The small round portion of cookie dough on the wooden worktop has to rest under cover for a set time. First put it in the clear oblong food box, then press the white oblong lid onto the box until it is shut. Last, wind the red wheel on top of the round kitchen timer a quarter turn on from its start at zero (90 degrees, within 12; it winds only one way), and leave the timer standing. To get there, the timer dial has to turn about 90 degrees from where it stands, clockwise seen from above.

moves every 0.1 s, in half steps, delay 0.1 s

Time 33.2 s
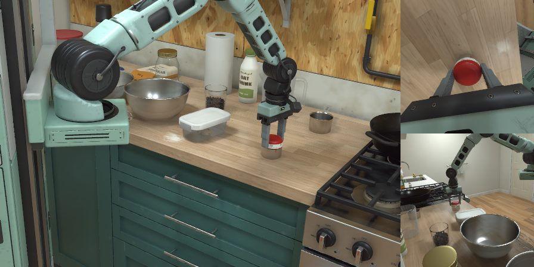C523 R560661614500600500427500432061e509540586

hold
R497504501
R497500501500500500529
hold
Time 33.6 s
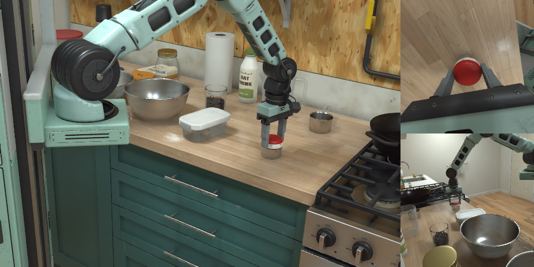C523 R560661614500600500426500432061e509540586

hold
hold
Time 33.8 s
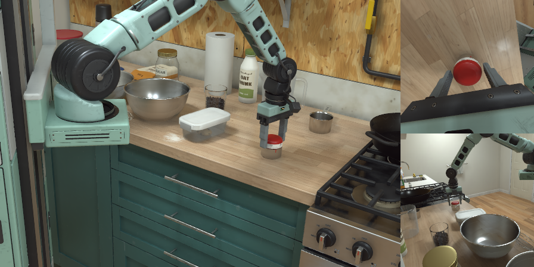C523 R560661614500600500426500432087e509540586

R497494501
R497480501
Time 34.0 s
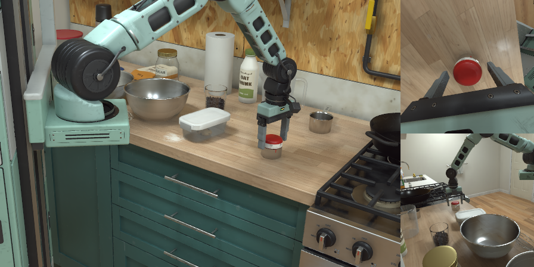C523 R560661614500600500426500432090e509540586

R498462499
R498442499
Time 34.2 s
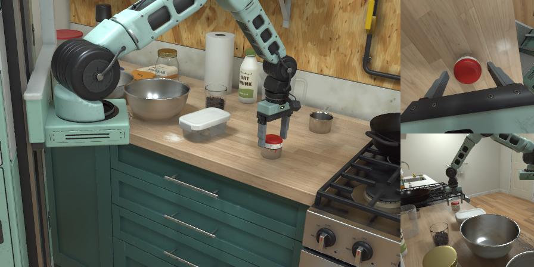C523 R560659614500600500426500432090e508539586

R496428498
R497422501
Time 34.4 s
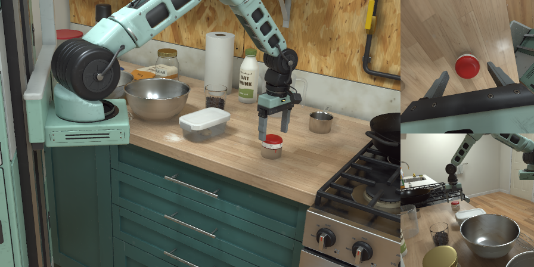C523 R560653614500600500426500432090e507536585

R497428501
R497440501
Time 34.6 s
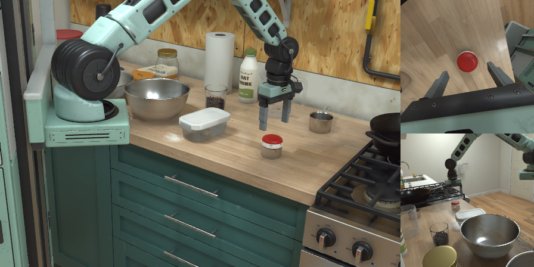C523 R560645614500600500426500432090e504531584

R498454499
R498474499
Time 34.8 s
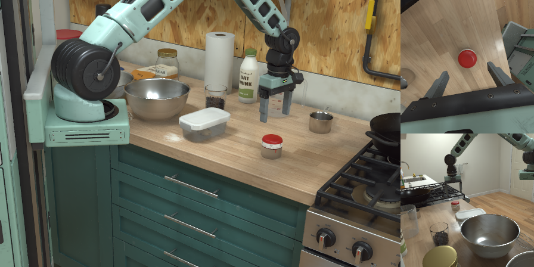C523 R560639614500600500426501432090e502528582

hold
hold
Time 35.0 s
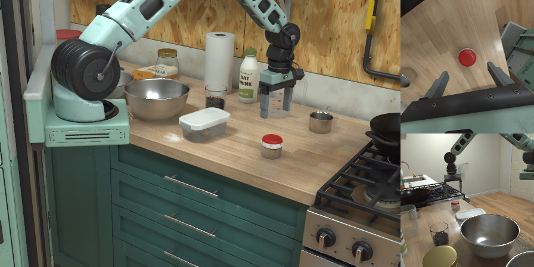C523 R560637614500600500426500432090e501526582

hold
hold
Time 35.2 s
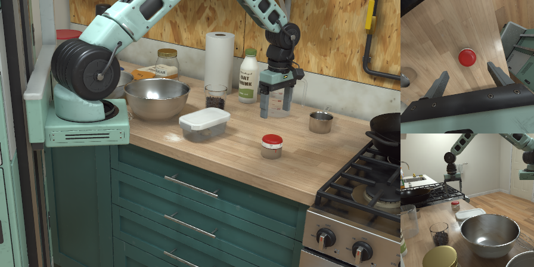C523 R560637614500600500426500432090e501526582

hold
hold
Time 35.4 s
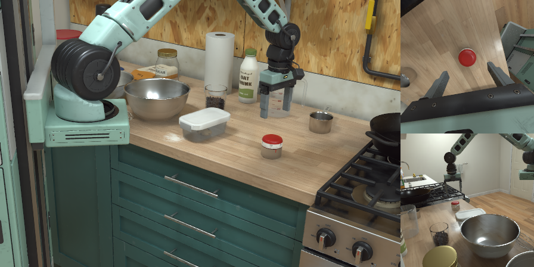C523 R560637614500600500426500432090e501526582

hold
hold
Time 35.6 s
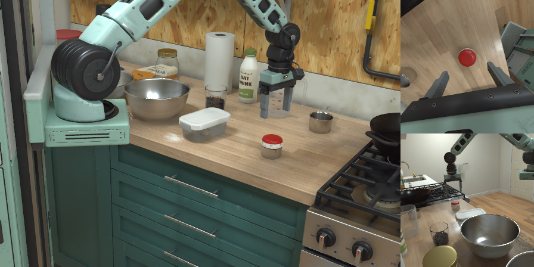C523 R560637614500600500426500432090e501526582

hold
hold
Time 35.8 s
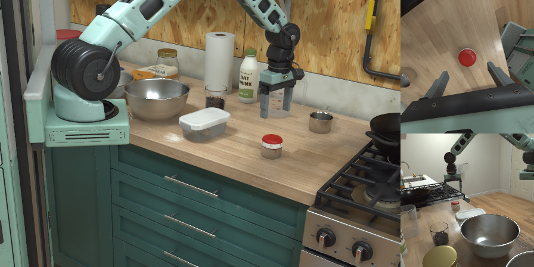C523 R560637614500600500426500432090e501526582

done
